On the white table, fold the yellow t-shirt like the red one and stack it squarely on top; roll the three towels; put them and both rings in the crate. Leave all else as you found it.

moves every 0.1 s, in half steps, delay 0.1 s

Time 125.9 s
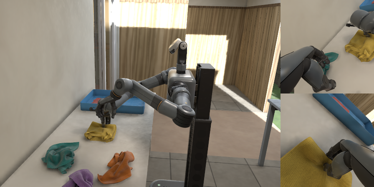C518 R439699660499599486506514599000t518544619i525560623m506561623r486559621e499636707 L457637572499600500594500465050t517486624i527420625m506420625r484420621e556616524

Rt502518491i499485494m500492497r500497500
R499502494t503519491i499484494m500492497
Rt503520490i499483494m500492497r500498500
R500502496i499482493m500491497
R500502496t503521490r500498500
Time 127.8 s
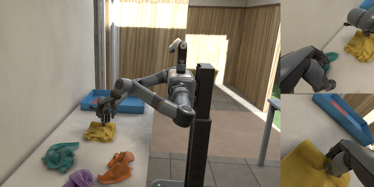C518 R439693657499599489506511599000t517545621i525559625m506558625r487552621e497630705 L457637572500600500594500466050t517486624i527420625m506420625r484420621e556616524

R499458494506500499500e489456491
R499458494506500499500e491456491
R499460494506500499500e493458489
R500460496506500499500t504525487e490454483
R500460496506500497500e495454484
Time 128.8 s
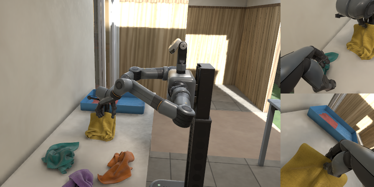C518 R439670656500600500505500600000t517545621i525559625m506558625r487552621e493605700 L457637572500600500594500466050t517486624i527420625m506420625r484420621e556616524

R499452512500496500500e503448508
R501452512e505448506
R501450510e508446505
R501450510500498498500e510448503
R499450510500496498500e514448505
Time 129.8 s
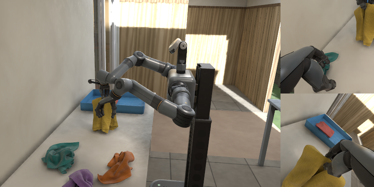C518 R438644662500600500500500600000t517545621i525559625m506558625r487551621e498577702 L457637572500600500594500466050t517486624i527420625m506420625r484420621e556616524

R499454514500494500500e522454496
R496460526504488502500e526450500
R492466541508480503500e525454514
R490470549512474503500e521464528
R488470551512474503500e519470536
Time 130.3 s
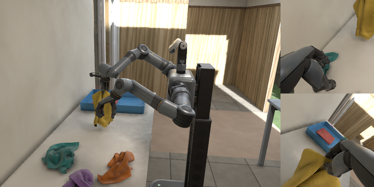C518 R437634670498600504489496599000t517545621i525559625m506558625r487551621e504565703 L457637572500600500594500466050t517486624i527420625m506420625r484420621e556616524

R488472551512474505500
R490470551512474505500
R492470549510474503500
R490470549510474505500
R490472551512474505500
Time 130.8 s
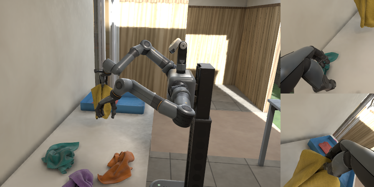C518 R434626684493599514465485592000t517545621i525559625m506557625r487551621e509558714 L457637572500600500594500465050t517486624i527420625m506420625r484420621e556616524

R490472551512474505500
R490470551510474505500
R490472547510476503500
R495482529506486501500
R499494510
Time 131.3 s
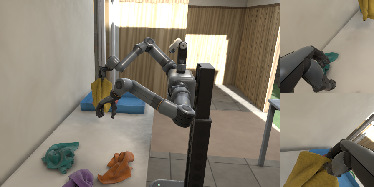C518 R431618697486597521446475580000t517545621i525559625m506557625r487551621e516554727 L457637572500600500594500465050t517486624i527420625m506420625r484420621e556616524

hold
hold
hold
hold
R500500500500498500500
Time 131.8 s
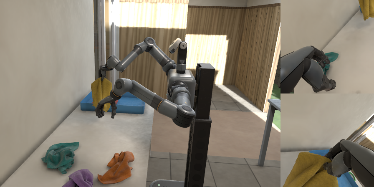C518 R431618697485597521445474580000t517545621i525559625m506557625r487551621e517554728 L457637572500600500594500466050t517486624i527420625m506420625r484420621e556616524

R500500500
hold
hold
hold
hold
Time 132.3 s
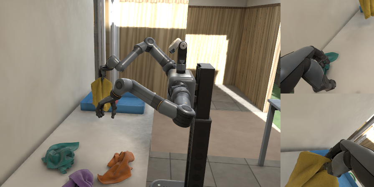C518 R431618697485597521445474579000t517545621i525559625m506557625r487551621e517554728 L457637572500600500594500466050t517486624i527420625m506420625r484420621e556616524

hold
hold
hold
hold
hold
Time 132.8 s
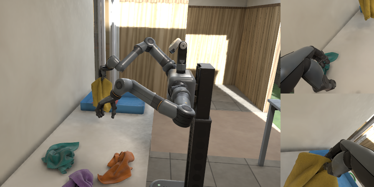C518 R431618697485597521445474579000t517545621i525559625m506557625r487551621e517554728 L457637572500600500594500466050t517486624i527420625m506420625r484420621e556616524

hold
hold
hold
hold
hold
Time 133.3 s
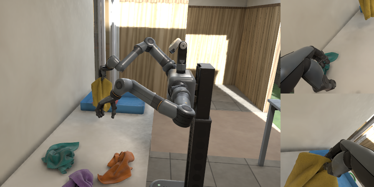C518 R431618697485597521445474579000t517545621i525559625m506557625r487551621e517554728 L457637572500600500594500466050t517486624i527420625m506420625r484420621e556616524

hold
hold
hold
hold
hold
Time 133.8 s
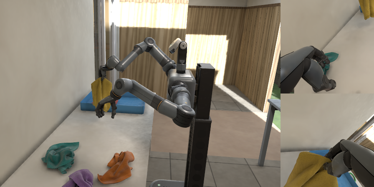C518 R431618697485597521445474579000t517545621i525559625m506557625r487551621e517554728 L457637572500600500594500466050t517486624i527420625m506420625r484420621e556616524

hold
hold
hold
hold
hold
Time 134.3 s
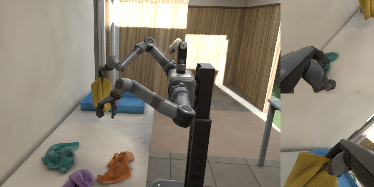C518 R431618697485597521445474579000t517545621i525559625m506557625r487551621e517554728 L457637572500600500594500466050t517486624i527420625m506420625r484420621e556616524

hold
hold
hold
hold
hold
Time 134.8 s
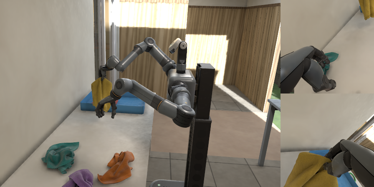C518 R431618697485597521445474579000t517545621i525559625m506557625r487551621e517554728 L457637572500600500594500466050t517486624i527420625m506420625r484420621e556616524

hold
hold
hold
hold
hold
R492498523502494504500
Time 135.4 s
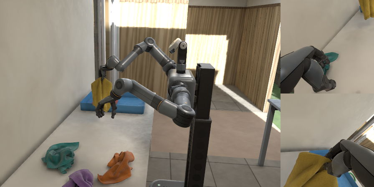C518 R431618697485597521445474579000t517545621i525559625m506557625r487551621e517554728 L457637572500600500594500466050t517486624i527420625m506420625r484420621e556616524

R484500548505488508500
R483502558507484507500
R483500558507484507500
R481498556505484508500
R481500554505484510500
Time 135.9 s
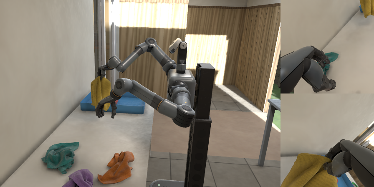C518 R427618708478595523438468572000t517545621i525559625m506557625r487551621e521555737 L457637572500600500594500465050t517486624i527420625m506420625r484420621e556616524

R483500556507484509500e521526552
R483500558507484507500e521530552
R481500558505484508500e523530550
R481500558505484508500e523536552
R483500558507484509500
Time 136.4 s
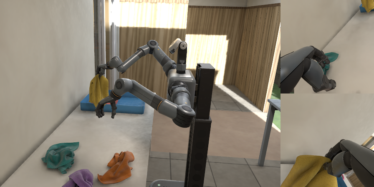C518 R422618722469592524431461561000t517545621i525559625m506557625r487551621e526561750 L457637572500600500594500465050t517486624i527420625m506420625r484420621e556616524

R483498556507484509500
R483500556507484507500
R481500556505484508500m500489495e525534538
R481500558505484510500
R481500558505484510500
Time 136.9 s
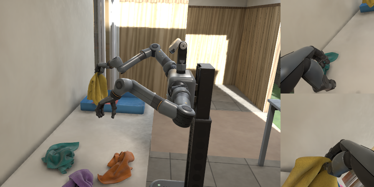C518 R416618738458588523425452547000t517545621i525558625m506557625r487551621e533570761 L457637572499600500594500465050t517486624i527420625m506420625r484420621e556616524

R483498556507484507500
R483498556507484507500
R483500556505484510500
R483500556505484510500
R484502550505488508500
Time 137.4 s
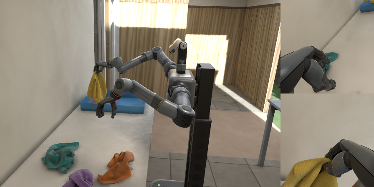C518 R410619753449583521423445532000t517545621i525558625m506557625r487551621e538576767 L457637572500600500594500466050t517486624i527420625m506420625r484420621e556616524

R486504541503492506500
R487504535500492504500
R487504533500492504500e500508504
R487504535501494506500e498508502
R487506537501494506500
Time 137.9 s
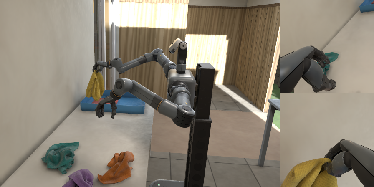C518 R407619763444581518423441525000t517545621i525558625m506557625r487551621e540580769 L457637572500600500594500466050t517486624i527420625m506420625r484420621e556616524

R487506537501494506500
R487504535501492506500
R489504535503492506500
R489504537503494506500
R487504535500494504500
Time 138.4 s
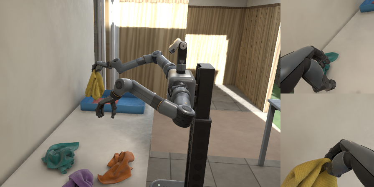C518 R402621774438577515425436518000t517545621i525558625m506557625r487551621e539585770 L457637572500600500594500466050t517486624i527420625m506420625r484420621e556616524

R487504535500492504500
R487504535501492506500
R487504537503492506500
R487504537503494506500
R487504537501494506500
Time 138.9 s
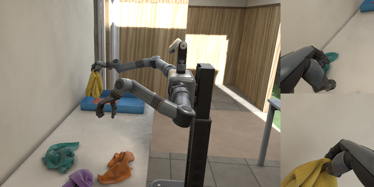C518 R398623783434575511426433513000t517545621i525558625m506557625r487551621e536597772 L457637572499600500594500466050t517486624i527420625m506420625r484420621e556616524

R487502535500492504500
R489502537500492504500
R487502537501494506500
R489504535501494506500
R494502521
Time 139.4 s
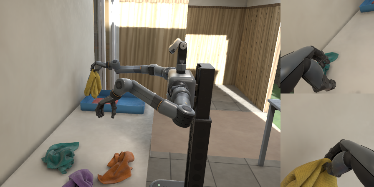C518 R395624793431572507428431508000t517545621i524558625m506557625r487551621e531613770 L457637572499600500594500466050t517486624i527420625m506420625r484420621e556616524

hold
hold
hold
hold
R498500500
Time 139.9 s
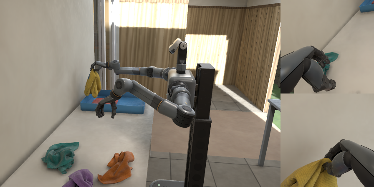C518 R394625796430571506429430506000t517545621i524558625m506557625r487551621e528616768 L457637572500600500594500465050t517486624i527420625m506420625r484420621e556616524

R500500500500500502500
E491496
E467484
E436468
E410455
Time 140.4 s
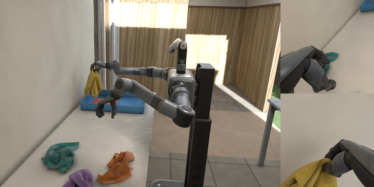C518 R394625796429570506430429506000t517545621i524558625m506557625r487551621e529617768 L457637572500600500594500465050t517486624i527420625m506420625r484420621e556616524

E403451
E418459
hold
R500498500
hold
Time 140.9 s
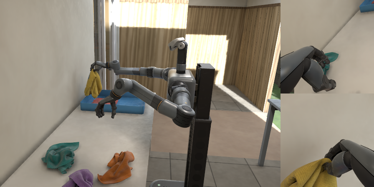C518 R394625796429570506430429506000t517545621i524558625m506557625r487551621e529617768 L457637572500600500594500466050t517486624i527420625m506420625r484420621e556616524

hold
hold
hold
hold
hold
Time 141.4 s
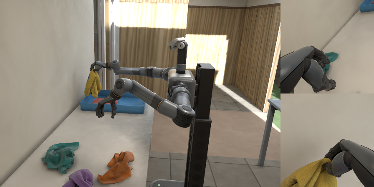C518 R394625796429570506430429506000t517545621i524558625m506557625r487551621e528617768 L457637572500600500594500466050t517486624i527420625m506420625r484420621e556616524

hold
hold
hold
hold
hold
